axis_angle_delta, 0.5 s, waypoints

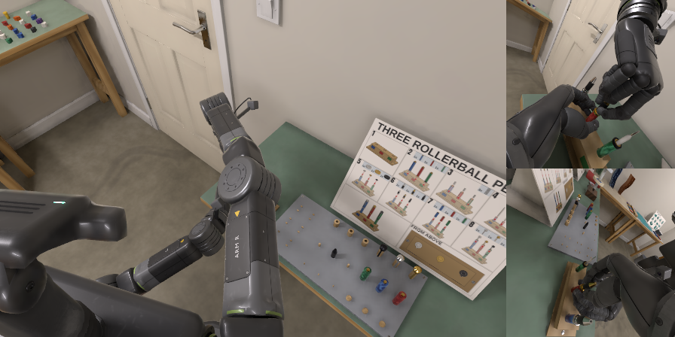R 538 -47 100, -1 0 -100, -64 -77 1, 8, tips 13 33 124, 24 57 125, 6 56 126, -10 43 56, -22 41 51. L 536 -46 59, 73 -61 -32, -64 -77 0, 13, tips 15 -33 124, 25 -60 126, 6 -62 126, -10 -43 56, -22 -42 51. Base. Camera 17 -259 868, 57 21 -79, 29 -96 -5

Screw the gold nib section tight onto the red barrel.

right position: 0.0 0.0 0.0; rotation: 0.01 0.00 1.00 54.6; gripper: 2.2; thumb: 0.2 -0.5 0.0; index: 0.0 0.8 0.0; middle: 0.0 1.0 -0.1; ring: 0.0 -0.3 0.5; little: 0.1 -0.3 0.4
left position: 0.0 -0.1 0.0; rotation: 0.55 -0.83 0.10 0.1; gripper: 2.2; thumb: 0.0 0.5 0.0; index: -0.1 -0.5 0.0; middle: 0.0 -0.3 0.0; ring: 0.0 0.3 0.5; little: 0.1 0.2 0.6
base: 0.0 0.0 0.0
